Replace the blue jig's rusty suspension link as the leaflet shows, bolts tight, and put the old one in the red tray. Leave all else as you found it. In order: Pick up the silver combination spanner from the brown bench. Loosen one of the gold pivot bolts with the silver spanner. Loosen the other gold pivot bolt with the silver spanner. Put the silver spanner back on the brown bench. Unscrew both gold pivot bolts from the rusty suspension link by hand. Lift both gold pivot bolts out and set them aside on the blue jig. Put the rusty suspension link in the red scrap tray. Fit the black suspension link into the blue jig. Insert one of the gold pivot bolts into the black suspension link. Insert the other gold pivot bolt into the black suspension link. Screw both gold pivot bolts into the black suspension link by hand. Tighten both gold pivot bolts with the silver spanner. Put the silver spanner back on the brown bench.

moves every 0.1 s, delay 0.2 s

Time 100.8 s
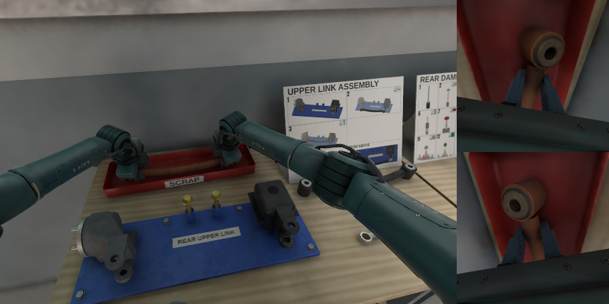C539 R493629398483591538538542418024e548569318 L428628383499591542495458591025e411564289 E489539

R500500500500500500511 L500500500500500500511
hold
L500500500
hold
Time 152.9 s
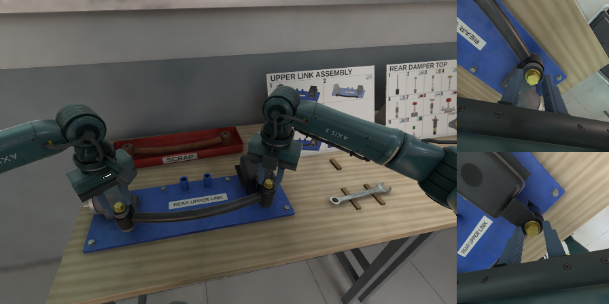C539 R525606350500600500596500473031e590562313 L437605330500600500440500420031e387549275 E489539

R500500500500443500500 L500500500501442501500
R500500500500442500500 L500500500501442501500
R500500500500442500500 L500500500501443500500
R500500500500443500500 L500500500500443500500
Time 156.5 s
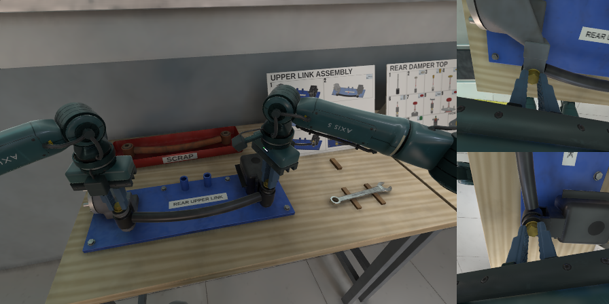C539 R525606350500600500457500590016e591556314 L437604330500600500600500507016e388551275 E489539

R501500500500519500500 L500500500500519500500
R501500500500520500500 L500500500500520500500
R501500500500532500500 L500500500499532500500
R501500499499547500500 L500500500499547500500
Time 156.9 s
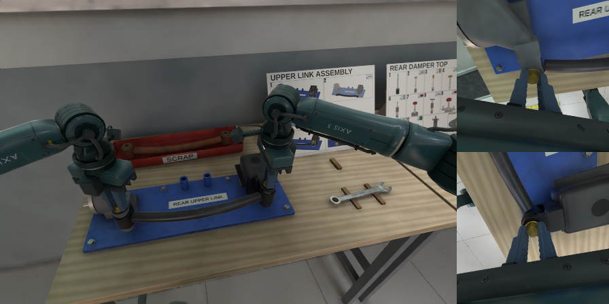C539 R524606350500600500487500599016e591556314 L437604330500600500597500476016e387551275 E489539

R501500499499555500500 L500500500499555500500
R501500499500558500500 L500500500499557499500
R501500499499558500500 L500500500499557499500
R501500499499557500500 L500500500499557500500
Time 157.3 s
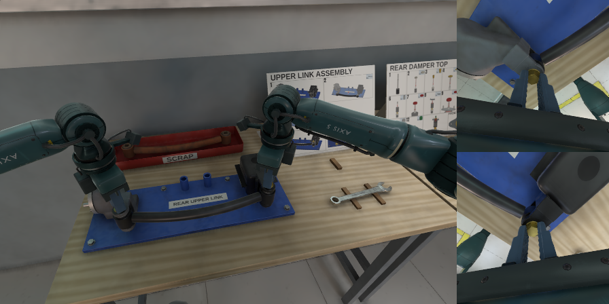C539 R524606350500600500549500587016e590558314 L437605330500600500563500423016e387550275 E489539

R501500499500557500500 L500500500499557500500
R501500499500557500500 L500500500499557500500
R501500499499557500500 L500500500499558500500
R501500499499557500500 L500500500498557500500
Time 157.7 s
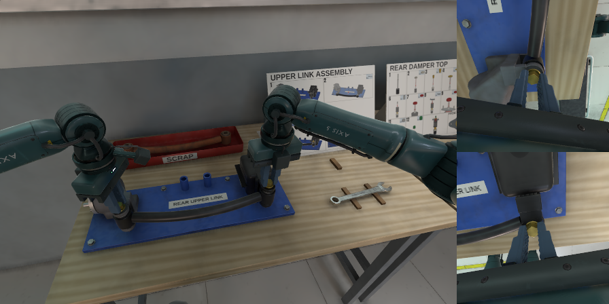C539 R525606350500600501598500518016e590560313 L437605330500600501482501402016e387549275 E489539

R501500499500557500500 L500500500498557500500
R501500499500558500500 L500500500499558500500e500493501
R500500499500557500500 L500500500499557500500
R500500499500556500500 L500500500499555500500
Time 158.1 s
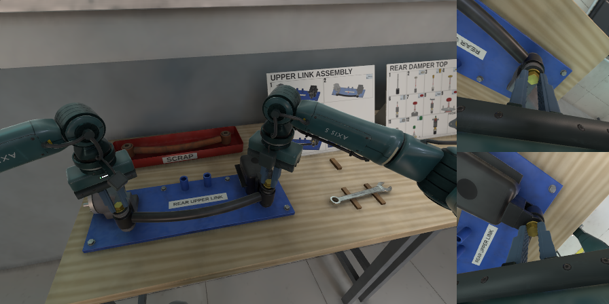C539 R525606350500600501577500436016e589563313 L437605330500600500413500451016e387549275 E489539

R500500499500538501500 L500500500499538500500
R500500499500515501500 L500500500500515500500
L500500500500503500500
hold
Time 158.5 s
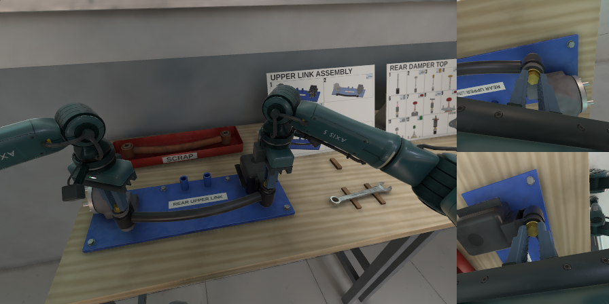C539 R525606350500600500513500401016e588566312 L437605330500600500403500523016e387547275 E489539

R500500500500499500515 L500500500500500500515
hold
R500500500
hold
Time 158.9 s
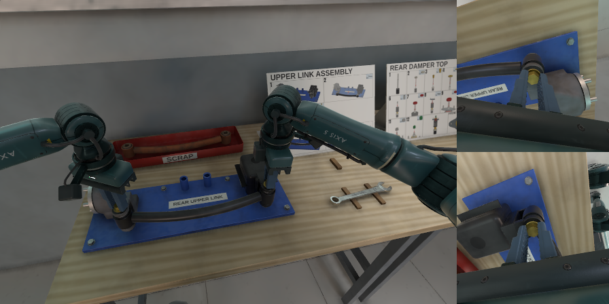C539 R525606350500600500510500400021e588566312 L437605330500600500403500526019e387547275 E489539

R500500500500498500500 L500500500500498500500
R500500500500480500500 L500500500500480500500
R500500500500458500500 L500500500500458500500
R500500500500446500500 L500500500500446500500
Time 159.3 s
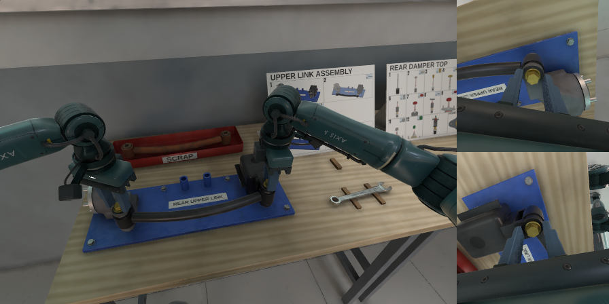C539 R525606350500600500511500401031e588566312 L437605330500600500403500525031e387547275 E489539

R500500500500443500500 L500499500501443501500
R500499500500442500500 L500500500501442501500
R500500500500443500500 L501500499501443500500
R500500500500443500500 L500500500500443500500
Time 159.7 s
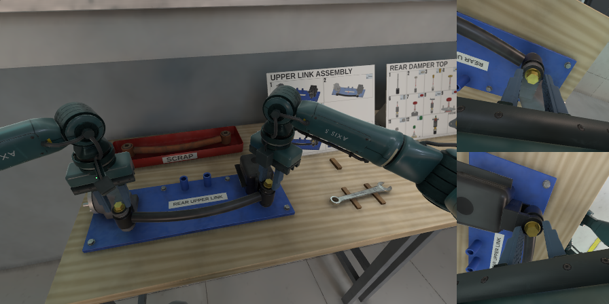C539 R525606350500600500576500435031e589563313 L436604331500600500412500453031e387548275 E489539

R500500500500443500500 L500500500500443500500
R500500500500443500500 L500500500501443500500e500499500
R500500500500443500500 L500500500501442501500
R500500500500443500500 L500500500501442501500
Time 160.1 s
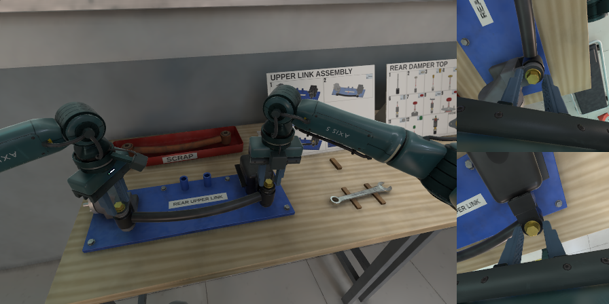C539 R525606350500600500599500516031e590561313 L437604330500600500479500402031e387549275 E489539

R500500500500442500500 L500501500501443500500
R500500500500442500500 L500500500500443500500
R500500500500443500500 L500500500500443500500
R500500500500443500500 L501500500501443500500
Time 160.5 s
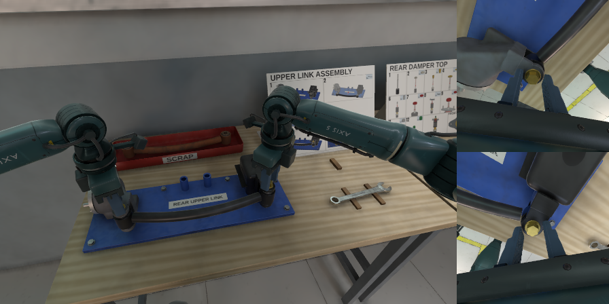C539 R525606350500600500551500586031e590558314 L437605330500600500562500421031e387550275 E489539

R500500500500443500500 L500500500501443501500
R500500500500443500500 L500500500500443501500e500500500
R500500500500443500500 L500500500500443500500
R500500500500443500500 L500500500501442500500
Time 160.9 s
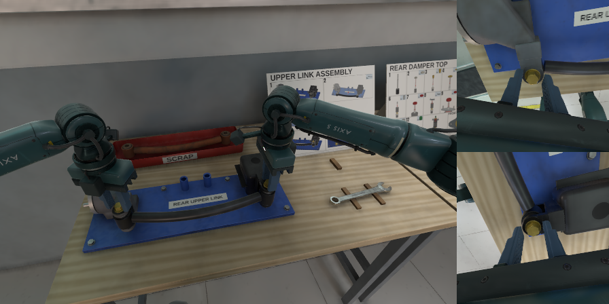C539 R525606350500600500467500595031e591557314 L437605330500600500600500497031e388552275 E489539

R500500500500442500500 L500500499501442501500
R500499500500442500500 L500500500500443501500
R500500500500443500500 L500500500500443500500
R500500500500443500500 L500500500501443500500
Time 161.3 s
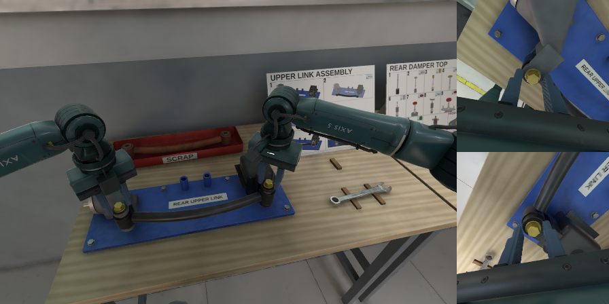C539 R525606350500600500407500536031e591555314 L437605330500600500567500574031e388553275 E489539

R500500500500444500500 L500500500501444501500
R500500500500462500500 L500500500500462500500e500500500
L500500500500485500500
R500500500500498500500
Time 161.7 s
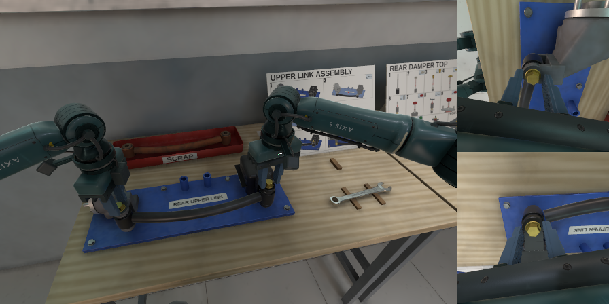C539 R525606350500600500412500452031e591553314 L437605330500600500487500599031e388555275 E489539

hold
R500500500500500500469 L500500500500501500469
hold
hold
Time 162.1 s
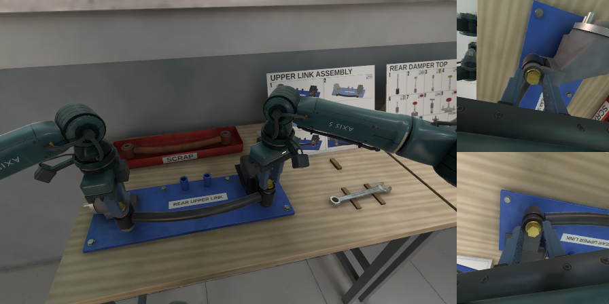C539 R525606350500600500419500441031e591553314 L436605330500600500473500596031e388554275 E489539

hold
hold
hold
R500500500500502500500 L501500500499502500500
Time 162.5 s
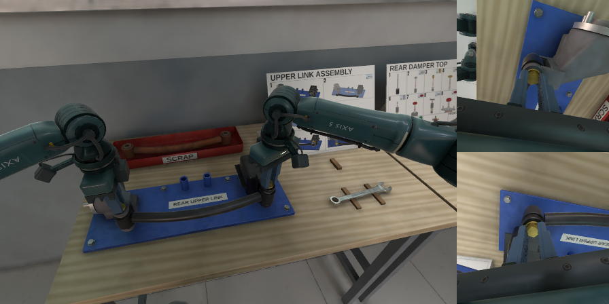C539 R525606350500600500419500441016e591553314 L436605330500600500474500597016e388554275 E489539

R500500500500520500500 L501500500499520500500
R500500500500543500500 L500500500499543499500
R500500500500554500500 L500500500499555499500
R500500500500557500500e498501501 L500500500499557499500
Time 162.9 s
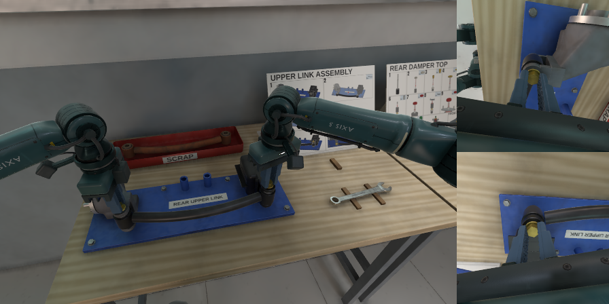C539 R525606350500600500408500460016e591554314 L437605331500600500496500600016e388554275 E489539

R500500500499558500500 L500500500499558499500
R501500500499557500500 L500500500499558500500
R501500500500557500500 L500500500499558500500
R501500500500558500500 L500500500499558500500
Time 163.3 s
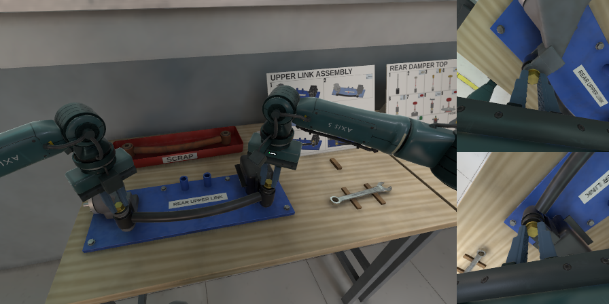C539 R525606350500600500410500544016e591554314 L437605330500600500574500567016e388553275 E489539

R501500500500558500500 L500500500499558500500
R501500500500558500500 L500500500499558499500
R501500500499558500500 L500500500499558500500
R501500500500558500500 L500500500499558500500
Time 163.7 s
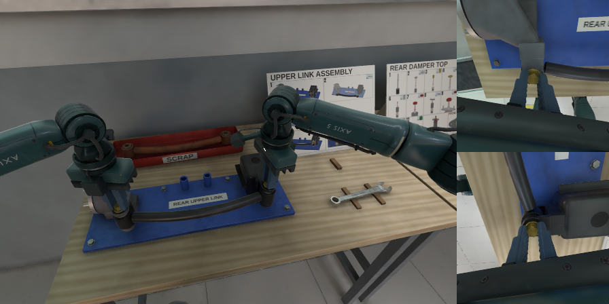C539 R524606350500600500477500597016e591556314 L437605330500600500599500486016e388551275 E489539

R502500499500558500500 L500500500499558500500e500494501
R501500499499558500500 L500500500499558500500
R501500499499557500500 L500500500499558499500
R501500499500557500500 L500500500499558499500
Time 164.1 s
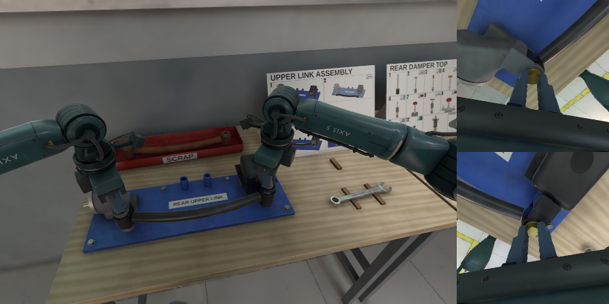C539 R524606350500600500560500580016e590559313 L437605330500600500552500414016e387550275 E489539

R501500499499558500500 L500500500499558500500
R501500499499556500500 L500500500499556500500
R501500499500538500500 L500500500499538500500
R501500499500515500500 L500500500499515500500
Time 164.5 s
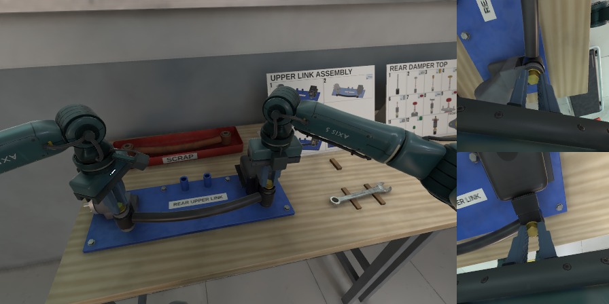C539 R525606350500600500600500505016e590561313 L437605330500600501467501406016e387549275 E489539

hold
hold
R501500499499501500516 L500500500500501500516
hold
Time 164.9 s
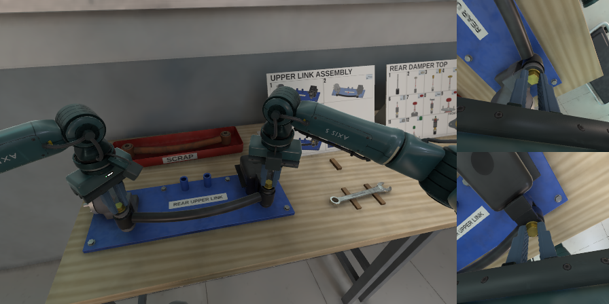C539 R525606350500600501598500482016e590562313 L437605330500600500447500415016e387549275 E489539

hold
hold
R499499500 L500499500
R500493500 L500493500
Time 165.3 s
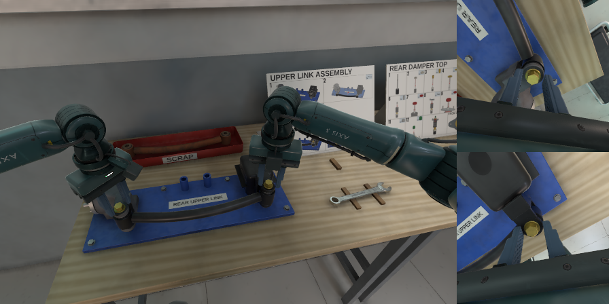C539 R525606350500600500598500482032e590562313 L436605330500600500446500416032e387549275 E489539

R501485500500500500508 L500484500
R510481502501504499500 L499479499500494499500
R521480504502508497500 L498478499499486498500
R538485507503515495500 L496483499499479496500
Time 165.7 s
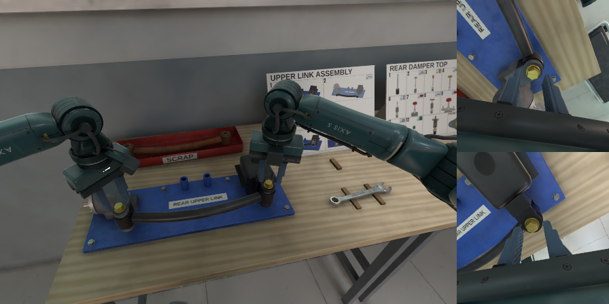C539 R525602350500600500598500481037e590561313 L437600330500600500447500415032e387547275 E489539

R554494510504521493500 L495490499499474495500
R561499512505524492500 L495493499499471494500
R563502512506524492500 L495493499499470494500
R560506511506523492500 L495494499498471495500e493497492
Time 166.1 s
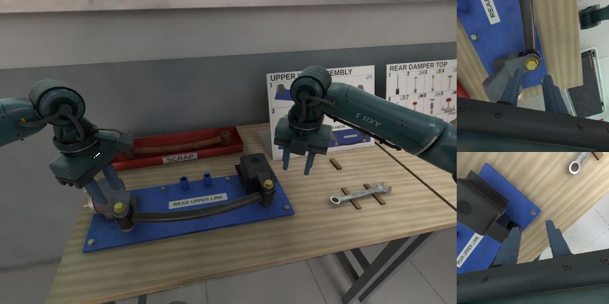C539 R544597354509599505590494456040e598557309 L435594330507600500479501402032e385545273 E489539

R556511510506522493500e521494482 L495494499498471495500e492496491
R553515510507521494500 L495493500499470494500
R551517510508519494500 L494492500499471494500
R549522509507518494500 L494492499497471494500
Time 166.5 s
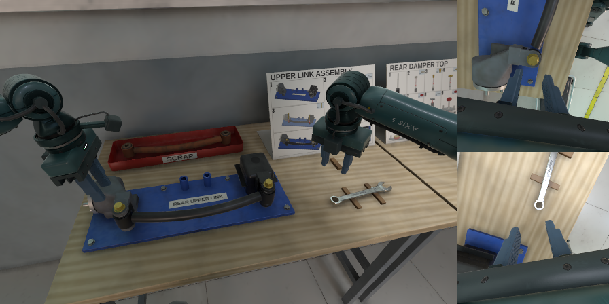C539 R570600359522597509568491427040e609554301 L432591329515599503524499403032e381544269 E489539

R548523509507518494500 L495492499496471494500
R544521509507517495500 L495492500495471494500
R538518507507515496500 L495492499495472494500
R528514505505511497500 L494491499494472493500
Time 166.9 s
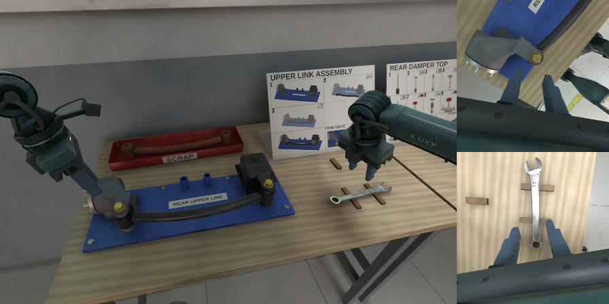C539 R592610363533594511544495410040e615555295 L430587329523597507563491423032e378544264 E489539

R519509503503507498500 L494490499493472492500
R509505502502503498500 L494490500493472492500
L495490499493472493500
L495489499493472492500
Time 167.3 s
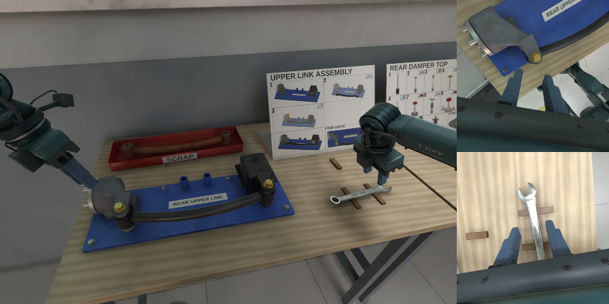C539 R603615366538592512530500405040e616556292 L428583329531595509587476458032e376544260 E489539

L495489500493472492500e494495489
L495491500493474493500e495493491
L495491500493476494500e496497491
L496493500495482495500e497499494
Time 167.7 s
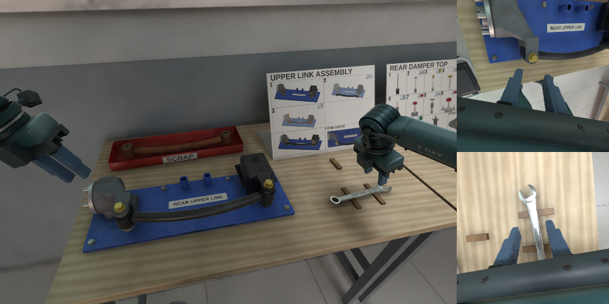C539 R603615366539591513530500405040e616556292 L425578329537592513593462501032e374543256 E489539

L497496499497488496500
L499498500498494498500
hold
L500500500
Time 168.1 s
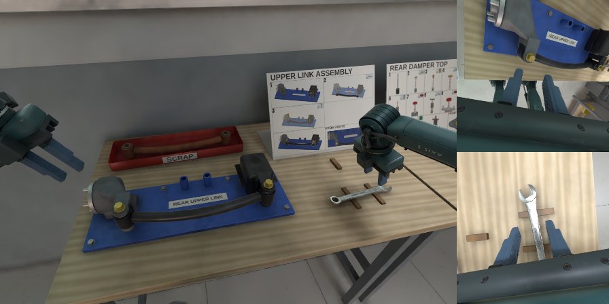C539 R603615366539591513530500405040e616556292 L424575328541590517586456526032e372541253 E489539

hold
hold
R497506499
R492515498
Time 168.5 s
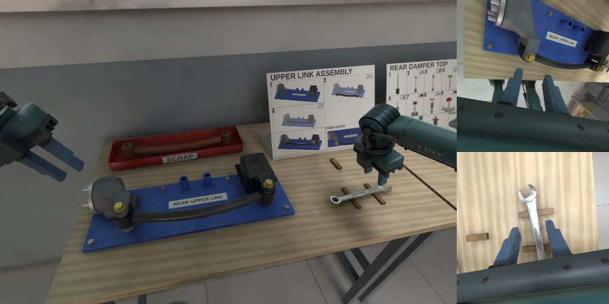C539 R603615366539591513530500405040e616556292 L424575328541590516586456526032e372541253 E489539

R488523496500501500500
R487527496
R490525497
R495520498
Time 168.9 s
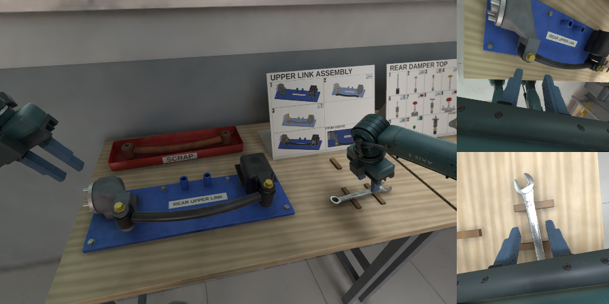C539 R599623364539591512529500404040e615558293 L424575328541590516586456526032e372541253 E489539

R498516499
R499513500
R500508500
hold
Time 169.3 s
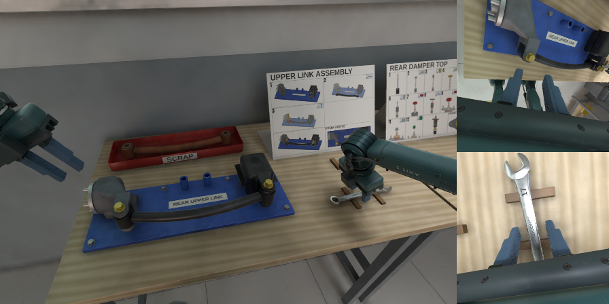C539 R597631364539591512529500404040e613562294 L424575328541590516586456526032e372541253 E489539

R500500500
R500500500500500500460
hold
hold
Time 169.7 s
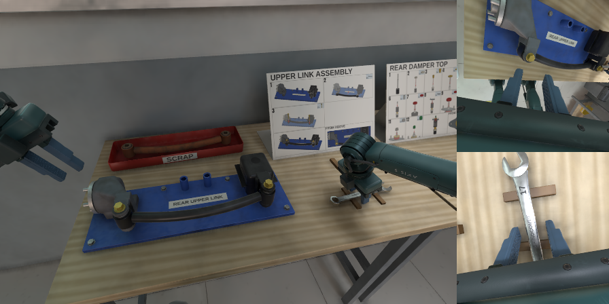C539 R597633364539591512529500404040e613563294 L424575328541590516586456526032e372541253 E489539

hold
hold
hold
hold
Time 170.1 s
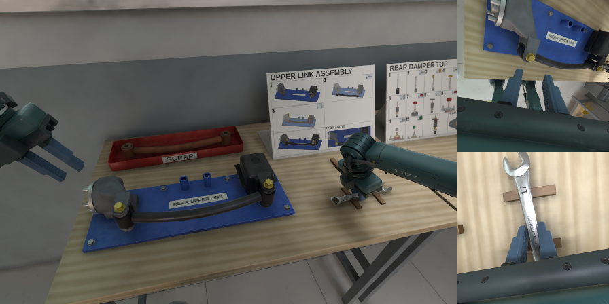C539 R597633364539591512529500404017e613563294 L424575328541590516586456526032e372541253 E489539

hold
R500490500
R499480500500499500500
R494470499500495500500
R487464498500489500500
R476465498500480500500
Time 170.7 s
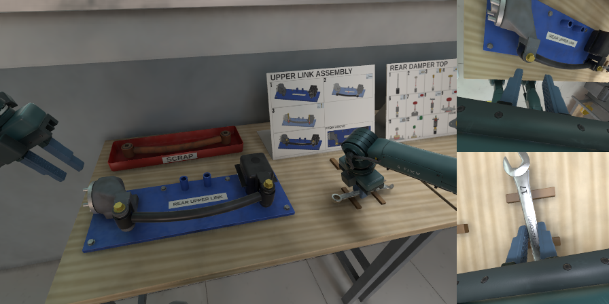C539 R597628364539591513530500405017e614561294 L424575328541590516586456526032e372541253 E489539

R467470496500473500500e506488496
R462474495500469500500e505488497
R461476495500468500500
R461477494500468500500
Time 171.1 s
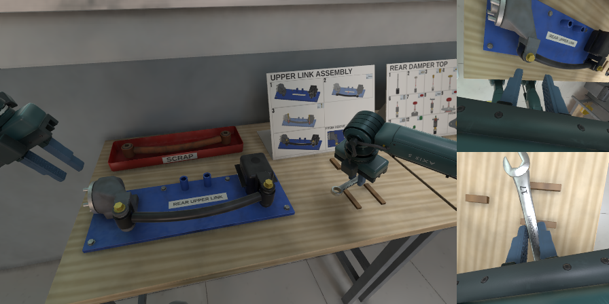C539 R587614362534591523556500417017e617556292 L424575328541590516586456526032e372541253 E489539

R461476494500469500500
R460477494500469500500
R459479494500468500500
R458481494500468500500
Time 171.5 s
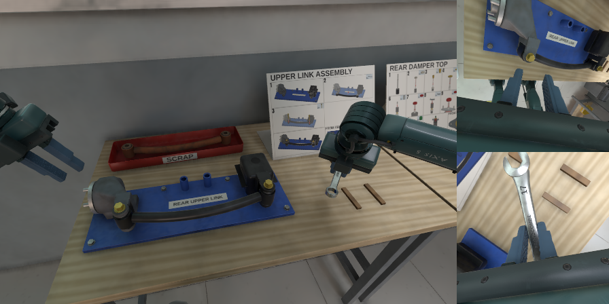C539 R570603359519591536588500453017e618553292 L424576328541590516586456526032e372541253 E489539

R457484493500469500500
R455487494500469500500
R453491494499468500500
R452495493499468501500e486500516
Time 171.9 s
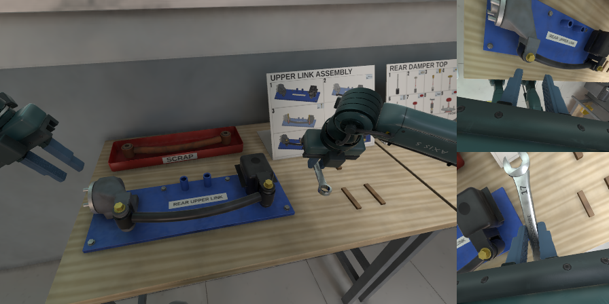C539 R551595356500591541600500500017e615552295 L424576328541590516586456526032e372541253 E489539

R451497493500468501500
R450500493500469501500
R448503492500468501500
R448504492500468501500
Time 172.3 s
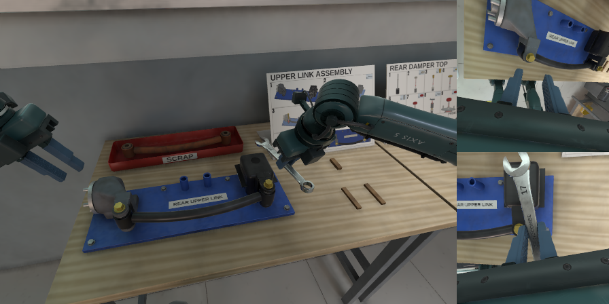C539 R530592353480592535588501548017e608553302 L424575328541590516586456526032e372541253 E489539

R449504492500468500500
R449504493500469500500
R449504492499469501500
R450504491499468501500
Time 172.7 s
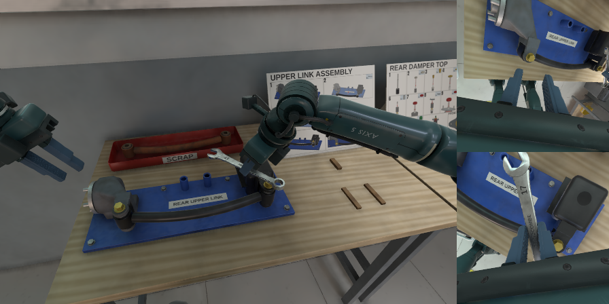C539 R507594349466592521555502584017e595556311 L424575328540590516586457526032e372541253 E489539

R451504492500468501500
R451504492500469501500
R454506492500471501500
R466512493500479501500
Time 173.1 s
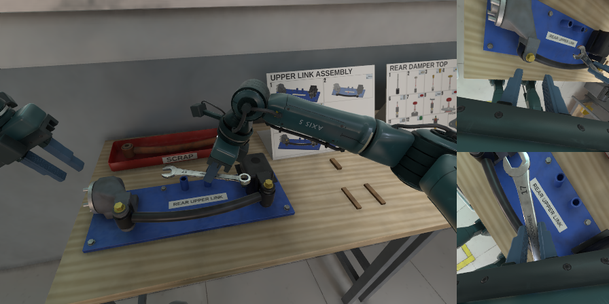C539 R484596345460592501509503600017e576558319 L424575328540590516586457526032e372541253 E489539

R478518494501487501500
R488518496501494501500
R495514498
R498508499
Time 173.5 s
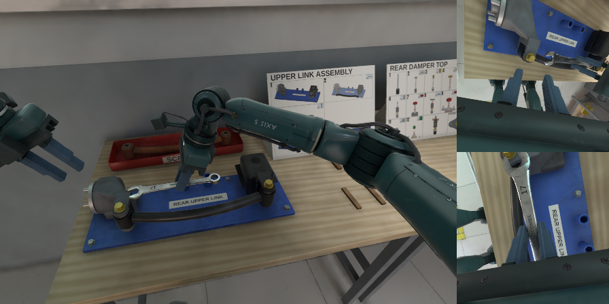C539 R469601342461591487476503597017e560560321 L424575328541590516586456526032e372541253 E489539

hold
hold
hold
R501499497500502500500
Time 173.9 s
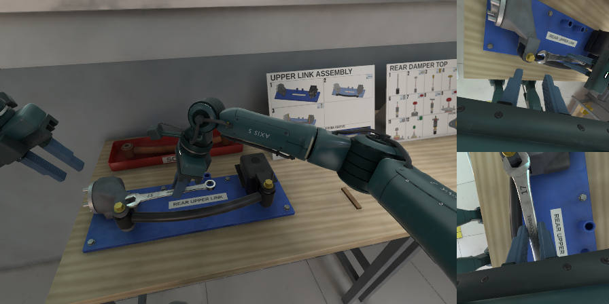C539 R467606341461591487474503597017e558562321 L424575328541590516586456526032e372541253 E489539

R500499494500504500500
R497500494
R495500496
R493500497
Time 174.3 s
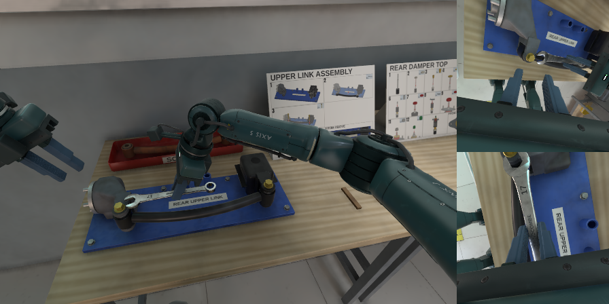C539 R467605340461591489478503598017e559562321 L424575328541590516586456526032e372541253 E489539

R493499497
R493499496
R491499495
R491499495
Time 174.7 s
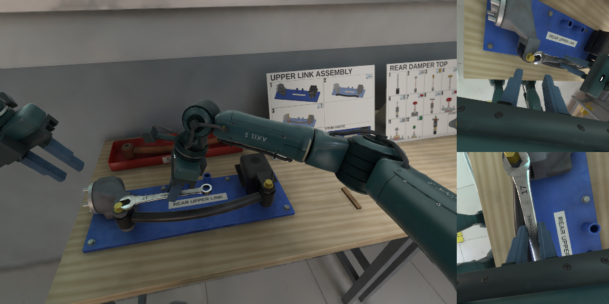C539 R464606338461591489479503598017e558562321 L424575328541590516586456526032e372541253 E489539

R493500496
R496500498
hold
hold
